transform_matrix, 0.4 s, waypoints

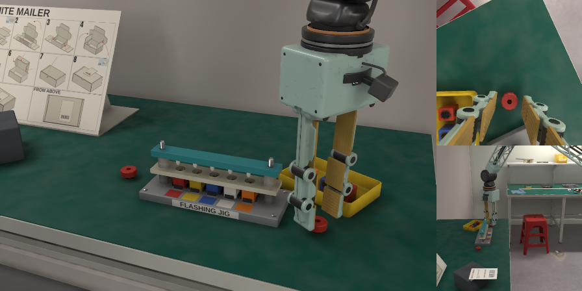R 706 -580 45, 0 0 -100, -82 57 0, 46. Camera 109 -652 416, 84 33 -42, 36 -93 -1
matrix: -0.567 -0.824 -0.002 0.706 -0.824 0.567 0.005 -0.580 -0.003 0.004 -1.000 0.045; gripper: 0.046

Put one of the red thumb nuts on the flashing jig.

matrix: -0.568 -0.823 0.000 0.705 -0.823 0.568 0.002 -0.580 -0.002 0.001 -1.000 0.029
